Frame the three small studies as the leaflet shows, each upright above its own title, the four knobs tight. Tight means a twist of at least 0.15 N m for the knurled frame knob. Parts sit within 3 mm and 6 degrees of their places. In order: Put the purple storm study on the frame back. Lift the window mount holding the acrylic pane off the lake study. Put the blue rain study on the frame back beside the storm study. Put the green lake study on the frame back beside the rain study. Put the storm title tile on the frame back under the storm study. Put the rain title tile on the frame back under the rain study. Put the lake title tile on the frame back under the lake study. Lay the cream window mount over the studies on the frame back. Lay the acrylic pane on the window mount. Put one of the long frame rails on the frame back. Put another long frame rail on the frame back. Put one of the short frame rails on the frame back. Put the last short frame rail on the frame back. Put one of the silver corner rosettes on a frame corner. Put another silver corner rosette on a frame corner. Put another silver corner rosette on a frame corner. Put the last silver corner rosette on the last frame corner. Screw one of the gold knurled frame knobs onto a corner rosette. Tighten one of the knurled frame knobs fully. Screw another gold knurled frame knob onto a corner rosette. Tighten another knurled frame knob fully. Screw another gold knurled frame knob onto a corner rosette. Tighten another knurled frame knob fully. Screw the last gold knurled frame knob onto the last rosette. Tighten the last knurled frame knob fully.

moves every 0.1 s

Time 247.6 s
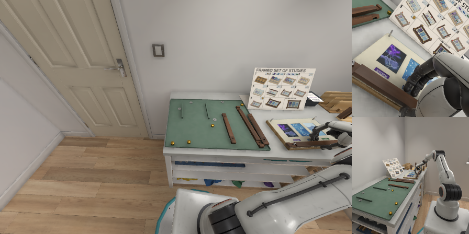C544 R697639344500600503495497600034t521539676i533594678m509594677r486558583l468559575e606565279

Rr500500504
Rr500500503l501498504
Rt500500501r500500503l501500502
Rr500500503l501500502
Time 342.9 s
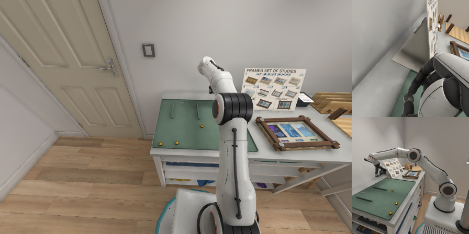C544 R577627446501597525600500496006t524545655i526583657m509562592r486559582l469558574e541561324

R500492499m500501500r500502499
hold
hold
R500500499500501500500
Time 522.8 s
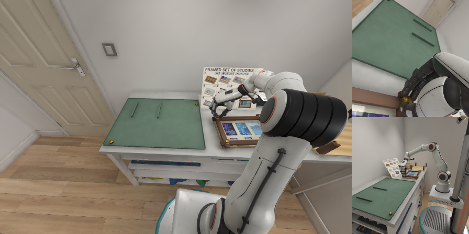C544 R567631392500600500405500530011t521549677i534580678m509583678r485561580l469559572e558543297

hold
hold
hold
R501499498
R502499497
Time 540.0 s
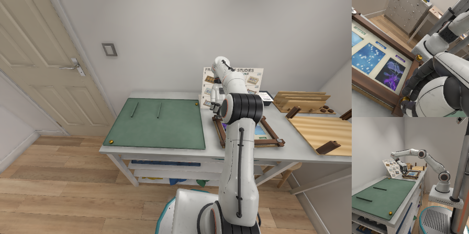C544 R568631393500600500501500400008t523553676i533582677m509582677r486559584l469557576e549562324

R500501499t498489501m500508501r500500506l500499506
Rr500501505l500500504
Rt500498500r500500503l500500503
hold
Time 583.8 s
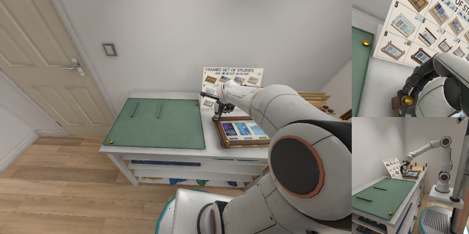C544 R566634392500600499546501589026t521543676i534590678m508590677r486557594l470555585e541532267

R502499499501480501500
R502499500501482501500
R501499499501482501500
R501499499501481501500
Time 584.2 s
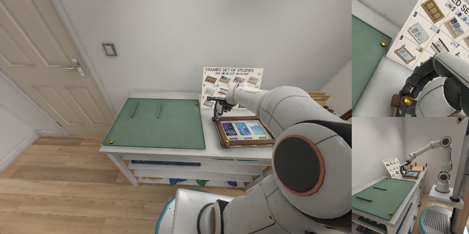C544 R566634392500600499519501598026t521543676i534590678m508590677r486557594l470555585e542532266

R501499500500481501500
R502499500500481501500
R501500499500481501500
R501500499500481501500
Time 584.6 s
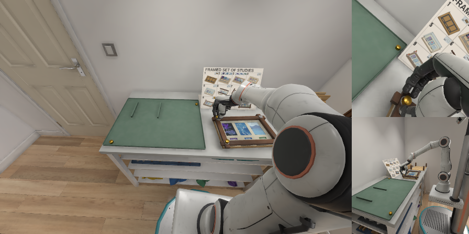C544 R566634392501600499490501599026t521543676i534590678m508590677r486557594l470555585e544533269

R500499500500480501500
R501500499500476502500
R501499499500472502500
R501500500500470502500
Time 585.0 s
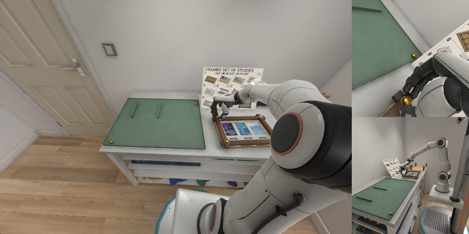C544 R566633392501600500454501589026t521543676i534590678m508590677r486557594l470555585e547534275

R500500500500465502500
R500500499499460502500
R501500499499455501500
R501500500499451501500
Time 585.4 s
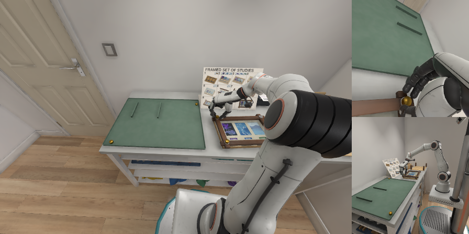C544 R566633392501600502410501544026t521543676i534590678m508590677r486557594l470555585e555539290

R501501500498451502500
R500501500497453501500
R500501500497462501500
R499501500498480501500
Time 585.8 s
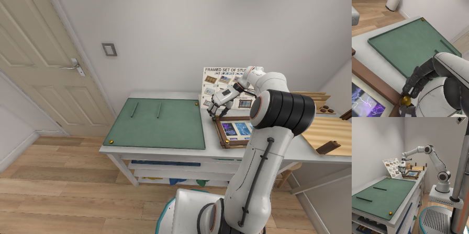C544 R566634392500600502401500484026t521543676i534590678m508590677r486557594l470555585e560550307

R500502499498494500500
hold
hold
hold
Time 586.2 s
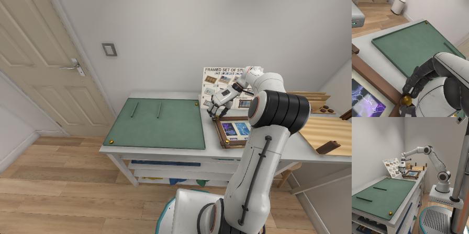C544 R566634392500600500402500482026t521543676i534590678m508590677r486557594l470555585e561551310

Ri500499500m501499500
Rt500504500i500495500m501496500
hold
Ri500495500m500496500
Rt500498500i500495500m500496500
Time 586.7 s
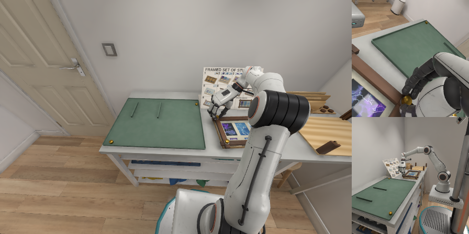C544 R566634392500600500402500482019t521545677i534586678m509587678r486557594l470555585e561551310

Ri500495500m500496500
Ri500495500m500496500
Ri500495500m500495500
Ri500499500m500495500
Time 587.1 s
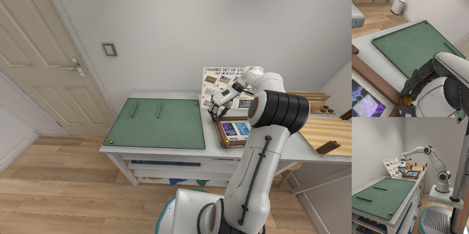C544 R566634392500600500402500482016t521543677i534580678m509581678r486557594l470555585e561551310

Rt501507499i499497499m499498499r500500499l500500499
Rt501515496i498494497m499495497r500500496l500501497
Rt502523493i498489496m499491495l501501496
R500499499500502500500t502521494r500500496l501501496
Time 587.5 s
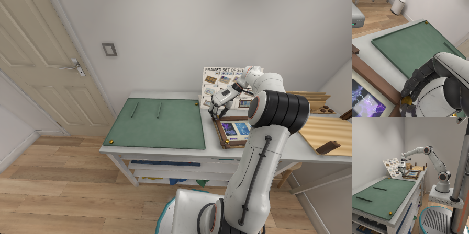C544 R566634392500600500402500482012t521546676i534579678m509580678r486557590l470556582e561551310

R500499499500516500500t501514496i498492497m500493496r500500496l501501496
R500499499500534500500i498494497r500500496
R500499499501545500500t501515495i498493497r500501496l501501497
R500498499502550499500t502517495i498492497m499491496r500501496l500501497
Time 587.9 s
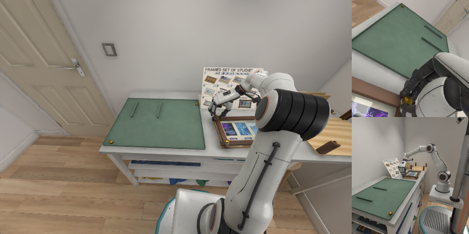C544 R566635392500600498403500524011t521547676i534578677m509581677r486557586l470557578e559545300

R500498499502538500500t502520494i498490497m499490496r500501496l500501497
R500498498502518500500r500501496l500501497
Rm499489495l500501497
Rt503520494i497491496r499502498
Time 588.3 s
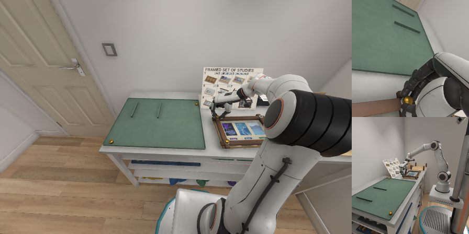C544 R566634392500600499417500556010t521547676i534577678m509581678r486559581l469559573e555539290

Rt502513496i498494497m500492496r499502498
hold
R500498500500512500500r500502499
R500498499500530500500
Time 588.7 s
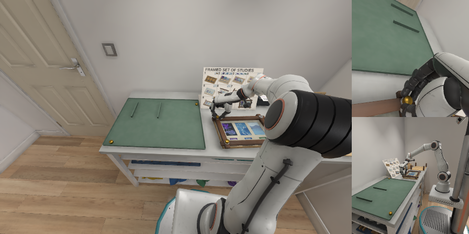C544 R566635392500600499421500561011t521547676i534578677m509581677r486561579l469559572e554539289

R500498499501539499500t501515496
R500498499501537499500t502517495i498492497m499491496
R500498499501533499500t502519494i498491497m499489495
R500497499501529499500t503520494i497490497
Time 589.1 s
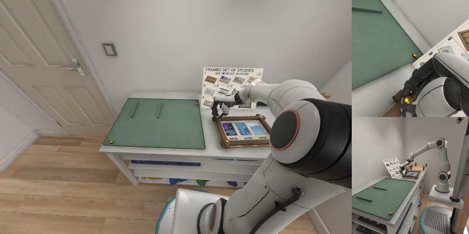C544 R566635392499600499463501593011t521547676i534578677m509581677r486561579l469559572e548534276

R500497499502518498500t502521494m499488495
Ri497489496
R500497499501501499500
Rt502514496i498492497m500490496
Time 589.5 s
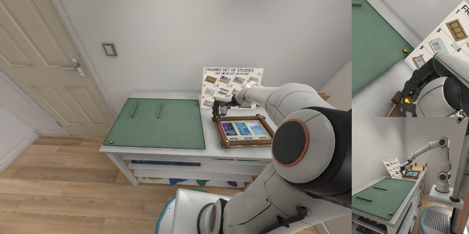C544 R566635392500600500479500598010t521548676i533578678m508581678r486561579l469559572e545533271

Rt502513496
R501498499500501500500
R501498499499508500500t501514496m500491496
R500498499499515499500t501515496
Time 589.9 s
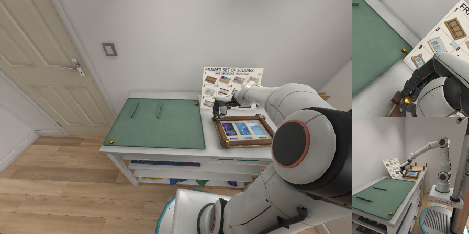C544 R566635392499600500484500599011t521547676i533578678m508581678r486561579l469559572e545533271

R500498499500518499500t501518494i498490496m500489495
R500498498501519499500t502520493i498489496m500488494
R500498498500519499500t502521493
R500498499500519499500m499487494
